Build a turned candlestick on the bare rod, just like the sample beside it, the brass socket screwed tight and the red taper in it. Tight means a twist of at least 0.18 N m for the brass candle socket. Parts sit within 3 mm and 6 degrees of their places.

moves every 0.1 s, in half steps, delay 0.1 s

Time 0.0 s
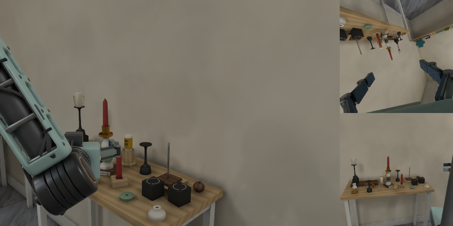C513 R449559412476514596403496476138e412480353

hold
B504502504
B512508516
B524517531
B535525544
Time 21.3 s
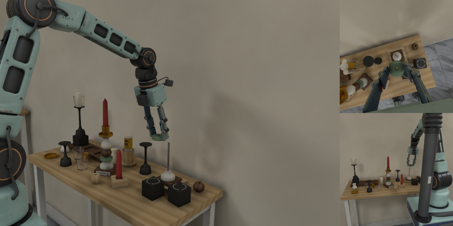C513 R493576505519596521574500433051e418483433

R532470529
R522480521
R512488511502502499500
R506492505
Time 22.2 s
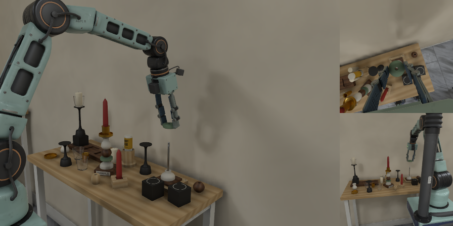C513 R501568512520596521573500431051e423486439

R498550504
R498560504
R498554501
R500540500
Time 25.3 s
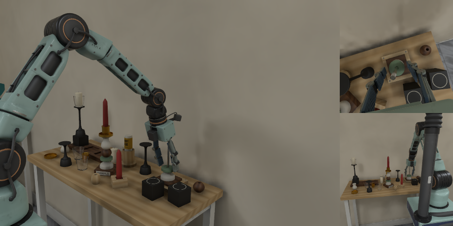C513 R500609512520596521573500432070e431494449

R510456441503510498495
R527474427503512498500
R543494426503514498500
R566506441504516495500
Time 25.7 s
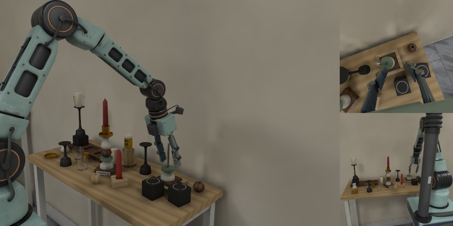C513 R504601499523595522568500427065e427488440

R581508465504516495500
R584522487502514496500
R575536499502512496500
R552540505
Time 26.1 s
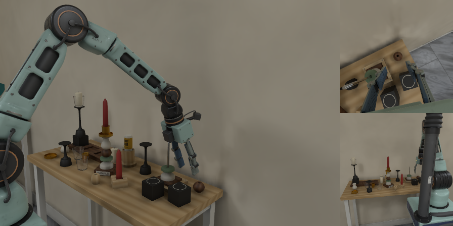C513 R520605492528594521560500420065e434491440

R527534508
R509520506
hold
hold
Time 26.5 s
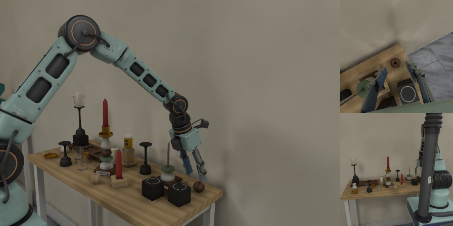C513 R526611493530593521558500419065e441496444

R500500500
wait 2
R505522507
R509544513
R513554515
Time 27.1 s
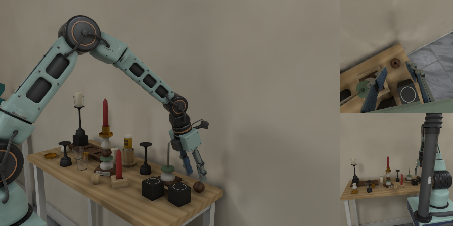C513 R526612494530593521558500419065e442497445

R512550514
R512540511
R507528507
R505514504
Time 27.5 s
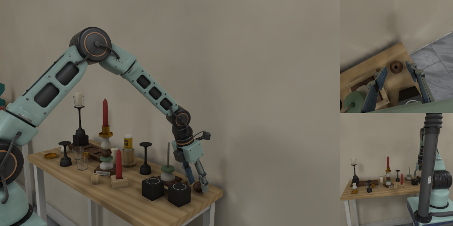C513 R529623496530593521558500419065e447503449

hold
hold
R500498500500502500460
R500498500500502500460
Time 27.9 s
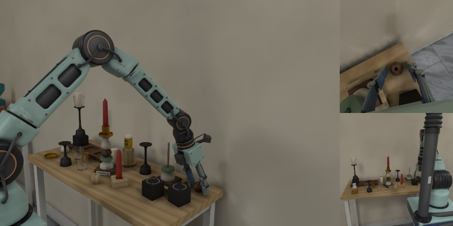C513 R530625497530593521558500419065e448505450

R500500500500500500460
R500500500500498500460
R500500500500500500460
R500500500500500500490
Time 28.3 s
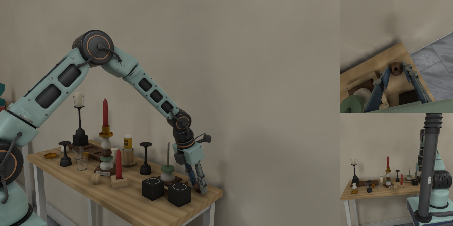C513 R530625497530593521558500419042e448505450

R500500500500500500490
R500500500500500500490
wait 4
R500474500
R500448500
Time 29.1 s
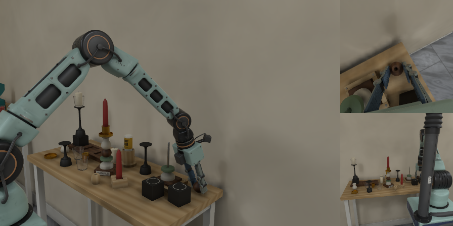C513 R530625497530593521558500418041e448505450

R500426500
R500418500e468472489
R500406500
R500402503500496500500
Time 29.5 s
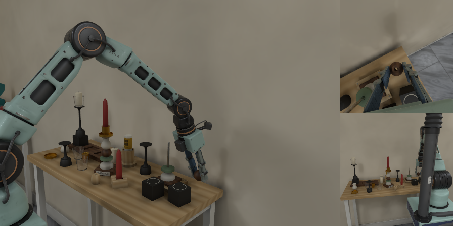C513 R530611497530593521558500419041e442499447

R496400508
R490402517500496500500
R474416540500492500500
R463436558500488500500
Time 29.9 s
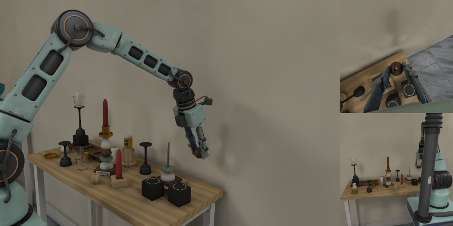C513 R528589499529593522560500420041e436493443

R442454560498486501500
R427466546500486500500
R423476530500486500500
R429484513500488500500
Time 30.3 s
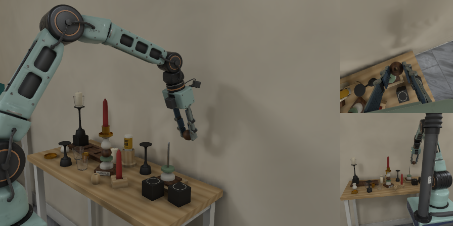C513 R516578510527593524568500426041e429490442

R440490505501492502500
R453492499501494502500
R470496499
R480500499498498501500
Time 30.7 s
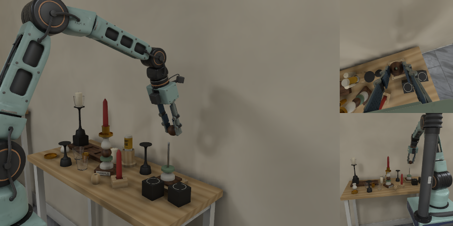C513 R503575512526593527572500431041e422485437

R490500500498498501500
hold
R500500500
hold
